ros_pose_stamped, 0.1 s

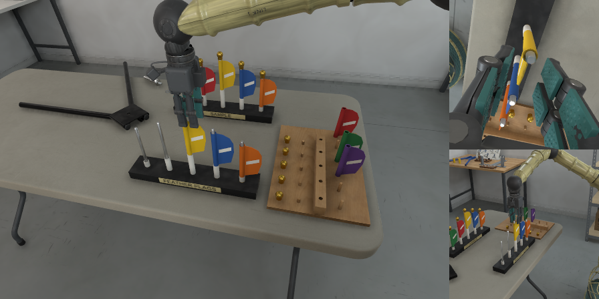R 813 -44 987, -1 -1 -100, 76 -65 0, 34. Camera 235 129 1394, 68 -31 -66, -45 -89 -5
pose: {position: {x: 0.8132, y: -0.0436, z: 0.9871}, orientation: {x: 0.909, y: 0.416, z: -0.005, w: 0.003}}
gripper: {position: 0.0337}

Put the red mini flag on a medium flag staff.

pose: {position: {x: 0.7847, y: -0.0824, z: 0.9929}, orientation: {x: 0.909, y: 0.416, z: -0.006, w: 0.002}}
